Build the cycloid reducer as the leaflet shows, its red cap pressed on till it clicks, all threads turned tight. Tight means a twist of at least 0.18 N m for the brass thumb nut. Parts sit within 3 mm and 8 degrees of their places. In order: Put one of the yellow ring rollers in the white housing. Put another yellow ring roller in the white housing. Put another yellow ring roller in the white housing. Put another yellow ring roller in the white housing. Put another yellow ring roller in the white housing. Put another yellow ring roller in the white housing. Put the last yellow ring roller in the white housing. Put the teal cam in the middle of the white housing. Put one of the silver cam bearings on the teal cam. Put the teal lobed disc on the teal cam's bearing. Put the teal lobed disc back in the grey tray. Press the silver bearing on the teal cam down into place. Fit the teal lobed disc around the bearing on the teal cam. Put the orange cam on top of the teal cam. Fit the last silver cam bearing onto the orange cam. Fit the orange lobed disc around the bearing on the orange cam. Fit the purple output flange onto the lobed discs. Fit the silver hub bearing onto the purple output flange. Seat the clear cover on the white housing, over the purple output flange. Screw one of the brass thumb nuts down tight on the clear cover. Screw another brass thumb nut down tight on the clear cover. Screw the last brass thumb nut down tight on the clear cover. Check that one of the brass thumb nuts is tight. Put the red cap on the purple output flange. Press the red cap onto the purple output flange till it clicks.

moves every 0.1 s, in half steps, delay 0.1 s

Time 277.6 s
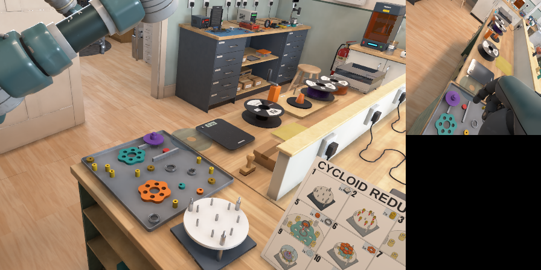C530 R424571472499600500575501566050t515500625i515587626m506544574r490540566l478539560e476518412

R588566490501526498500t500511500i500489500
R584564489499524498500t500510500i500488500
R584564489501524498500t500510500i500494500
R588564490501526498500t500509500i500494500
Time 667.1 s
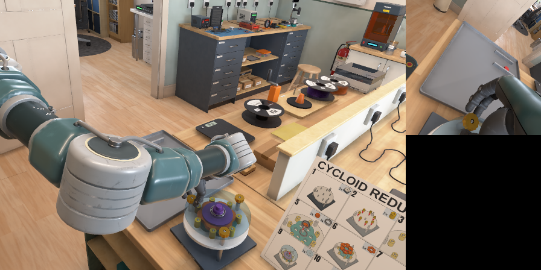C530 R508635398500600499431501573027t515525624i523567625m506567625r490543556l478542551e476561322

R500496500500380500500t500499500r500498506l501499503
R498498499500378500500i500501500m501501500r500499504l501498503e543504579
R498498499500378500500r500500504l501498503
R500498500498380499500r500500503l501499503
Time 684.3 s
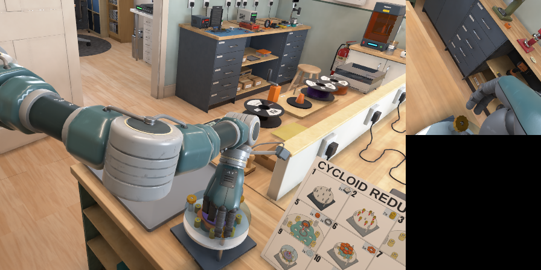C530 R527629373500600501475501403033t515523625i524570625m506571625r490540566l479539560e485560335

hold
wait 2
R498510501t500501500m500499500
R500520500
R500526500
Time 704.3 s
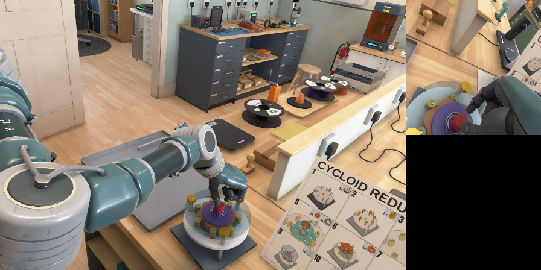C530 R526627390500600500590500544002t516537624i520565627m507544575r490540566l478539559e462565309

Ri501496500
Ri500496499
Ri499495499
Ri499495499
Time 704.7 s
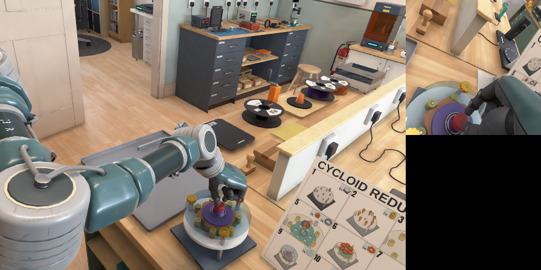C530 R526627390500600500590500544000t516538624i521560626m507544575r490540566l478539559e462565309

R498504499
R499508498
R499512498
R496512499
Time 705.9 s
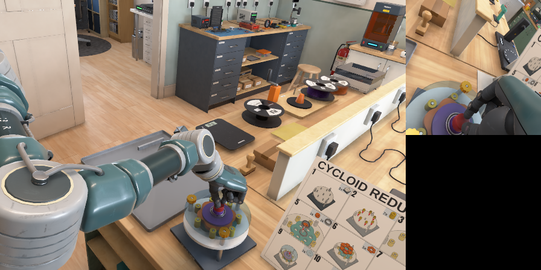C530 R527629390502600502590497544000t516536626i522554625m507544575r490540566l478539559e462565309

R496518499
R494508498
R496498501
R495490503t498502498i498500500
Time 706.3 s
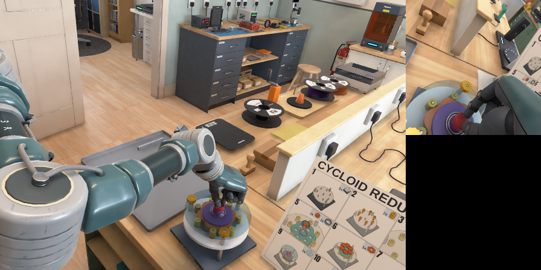C530 R526629390501600501590499544000t515539625i522556626m507544575r490540566l478539559e462565309

R497490503t498497499i498499500
Rt499495500
Rt500498501
Ri501500500
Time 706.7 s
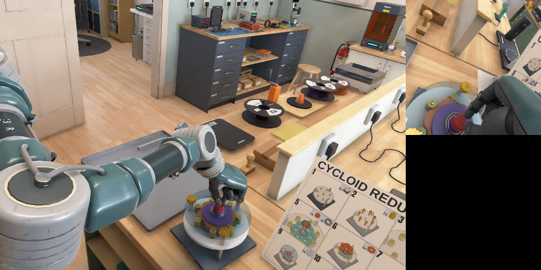C530 R526628390500600500590500544000t513538623i520555626m507544575r490540566l478539559e462565309

Rt502496501i498502500
Rt502490500i496509500
Rt501485500i495514500
R494500505i496513500
R493504508
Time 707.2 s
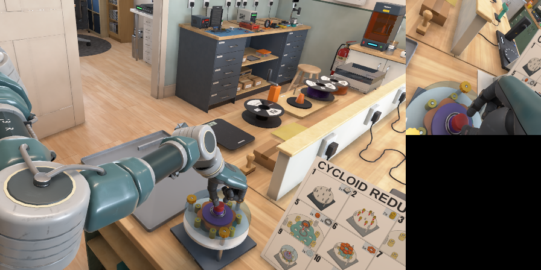C530 R526628390501600500590500544009t515530624i517563626m507544575r490540566l478539559e462565309

R494512507t500497500
R495520503
R496522501
R498518501
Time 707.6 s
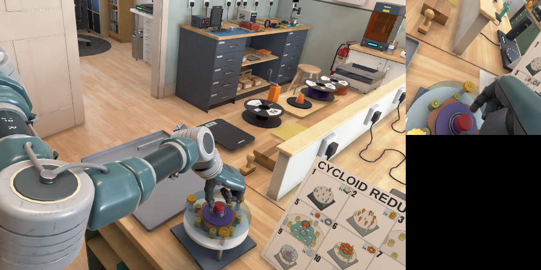C530 R526630391500600500590500544019t515523624i515571626m507544575r490540566l478539559e463564309

R498510499
hold
hold
hold
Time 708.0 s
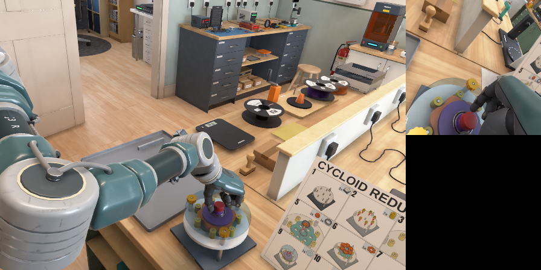C530 R526633391500600500590500544020t515523624i515571626m507544575r490540566l478539559e463564310

Rt500506500i500493500
hold
Ri500493499
Rt500505500i501492500
Rt501503499i501495499m500500499
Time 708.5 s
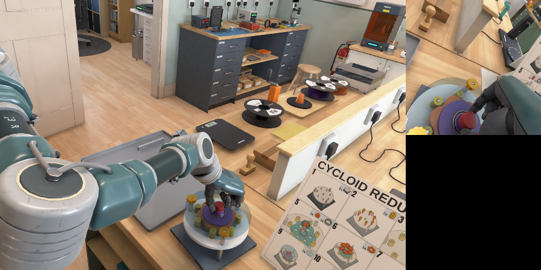C530 R526633391500600500590500544012t515527624i515565626m507544575r490540566l478539559e463564310

Ri501495499m500500497r500500498l501500498
R496498501r500500497e496510499
R496494501t500504499m500500497l500500497e498506499
R498490501m500500497r500501498e498504499
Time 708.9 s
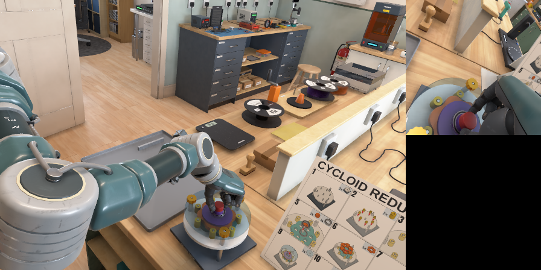C530 R526633391500600500590500544012t515527624i515564626m507544572r490540564l479539558e463565310

R498490501
R498490501
hold
hold
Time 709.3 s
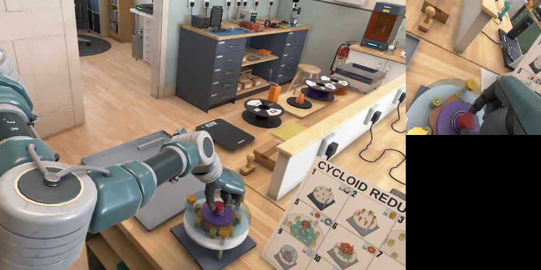C530 R526632391500600500590500544012t515527624i515564626m507544570r490541562l478539556e463565309

hold
Rt500503499i500497499
Rt500501500i500499500
Rt500499500i500501500
Rt500499500
Rt500498500i500502500
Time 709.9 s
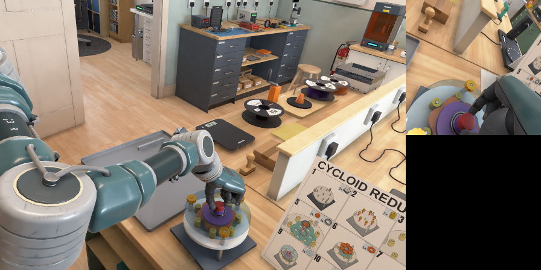C530 R526631391501600500590499544013t515526624i515564626m507544569r490541562l478539556e463565309

Rt501498500i500503500
Rt501495500i500507500m500500501r500500501l500500501
Rt500490500i500512499m500500502r500500502l500500502
Rt500486500i500515499
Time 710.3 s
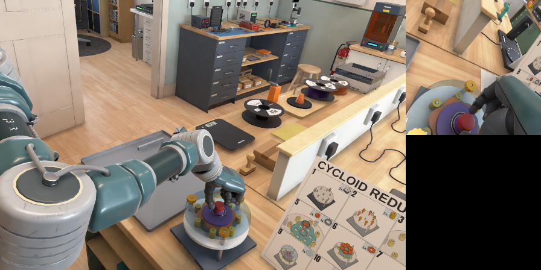C530 R526631391501600500590499544018t515523624i515568626m507544570r490541562l478539556e463565309

Rt500486500i500514500m499500503r500500502l500500502
Rt500492500i500509500m499500503
Rr500500502l501500501
Rm500500501r500499501
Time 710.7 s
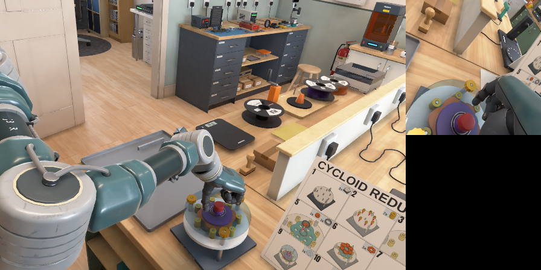C530 R526631391501600500590499544041t515508625i515585626m506544573r490541565l478539559e463565309

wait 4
R496496501
R496492501
R498478501
R498462499
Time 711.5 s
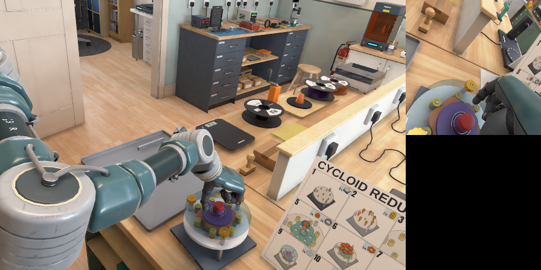C530 R526630391500600500590500544042t515507625i515586625m506544574r490540566l479539559e463565309

R496442493
R493432481
R489432466
R489442453e461522478
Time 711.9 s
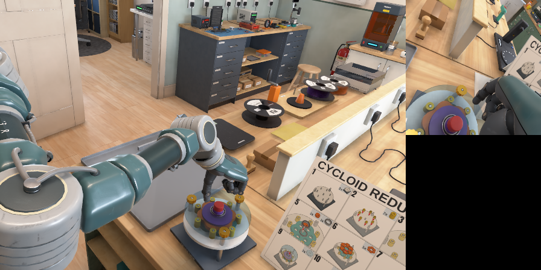C530 R526620389501600500590499544042t515507625i515586625m506544574r490540566l479539559e460566307

R489456453
R491468460
R492482477
R496492493
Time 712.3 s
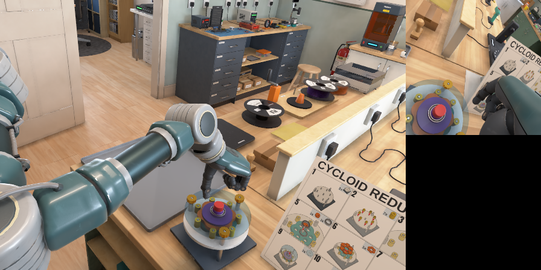C530 R524611380501600500590499544042t515507625i515586625m506544574r490540566l479539559e452570303

hold
hold
hold
hold
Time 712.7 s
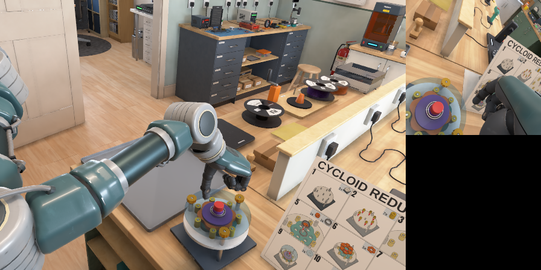C530 R524610379501600500590499544042t515507625i515586625m506544574r490540566l479539559e451570302

hold
hold
hold
hold
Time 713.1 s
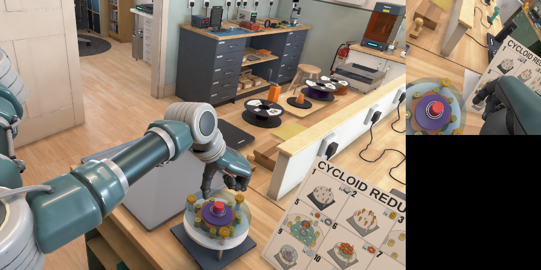C530 R524610379501600500590499544042t515507625i515586625m506544574r490540566l479539559e451570302

hold
hold
hold
hold
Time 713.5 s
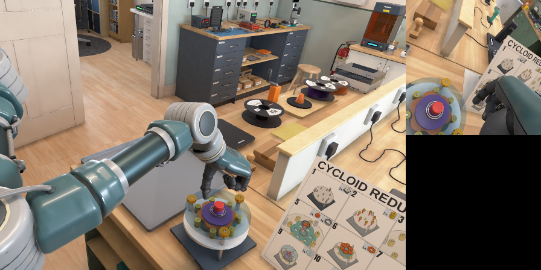C530 R524610379501600500590499544042t515507625i515586625m506544574r490540566l479539559e451570302

done
